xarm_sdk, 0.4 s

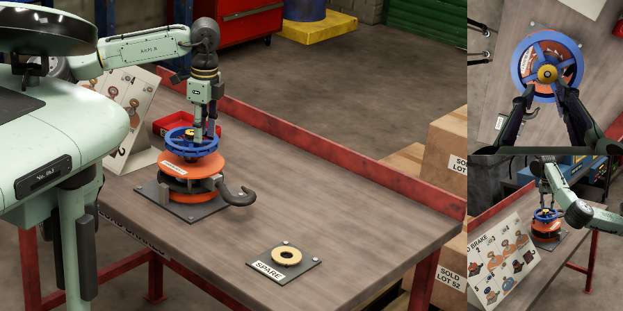R 665 -29 185, 0 0 -100, 99 17 0, 37. Base. Camera -751 -965 1009, 76 45 -46, 53 -84 5
arm.set_servo_cartesian([665.3, -29.4, 185.1, 179.9, 0.2, 99.9])
arm.set_gripper_position(259)
base.move(0.0, 0.0, 0.0)

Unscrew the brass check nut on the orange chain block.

arm.set_servo_cartesian([655.9, 30.3, 185.3, 180.0, 0.4, 99.9])
arm.set_gripper_position(257)
base.move(0.0, 0.1, 0.0)
